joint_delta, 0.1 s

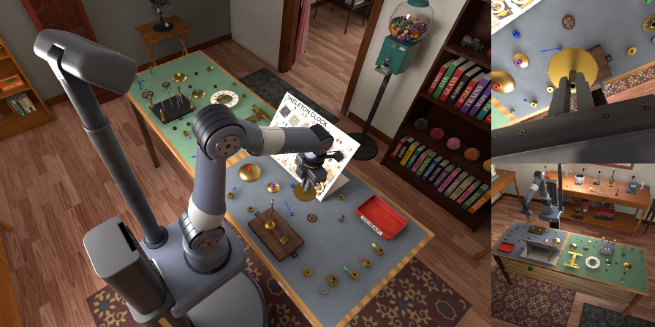R joints 10 18 95 0 67 1, 435 -65 267, 0 0 -100, -18 -98 0, 11. Torso joints 577. Base. Camera -86 -423 1099, 38 52 -77, 80 -60 -1

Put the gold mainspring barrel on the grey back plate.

R444447511503544555495 B500500500
